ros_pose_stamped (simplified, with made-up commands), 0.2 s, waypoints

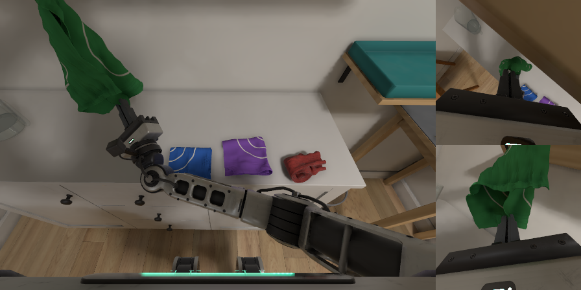R 456 239 978, 80 50 32, 20 -74 64, 2. L 451 258 1220, 30 38 -88, 48 -85 -21, 2. Base. Head 0 54. Camera 113 0 1286, 58 0 -81, 0 -100 0
right_pose: {position: {x: 0.4560, y: 0.2387, z: 0.9782}, orientation: {x: 0.463, y: 0.351, z: 0.810, w: 0.074}}
right_gripper: {position: 0.0019}
left_pose: {position: {x: 0.4506, y: 0.2581, z: 1.2200}, orientation: {x: -0.943, y: -0.221, z: -0.194, w: 0.155}}
left_gripper: {position: 0.0020}
base: {forward: 0.0000, left: 0.0000, turn_left: 0.000}
head: {pan: 0.000, tilt: 0.948}

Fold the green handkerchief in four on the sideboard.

right_pose: {position: {x: 0.4557, y: 0.2386, z: 0.9781}, orientation: {x: 0.463, y: 0.351, z: 0.811, w: 0.074}}
right_gripper: {position: 0.0000}
left_pose: {position: {x: 0.4506, y: 0.2581, z: 1.2201}, orientation: {x: -0.943, y: -0.222, z: -0.195, w: 0.155}}
left_gripper: {position: 0.0005}
